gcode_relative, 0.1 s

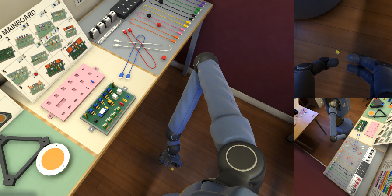R 296 -360 109, -7 6 -100, 98 20 -5, 21, tips 0 -23 159, 15 21 160, -15 21 160. Base. Camera 233 80 1618, 27 -44 -85, -83 -56 3

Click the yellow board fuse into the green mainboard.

G91 G1 X-5.0 Y2.8 Z-14.9 A-1.0 B-0.6 C-2.6 S21.3
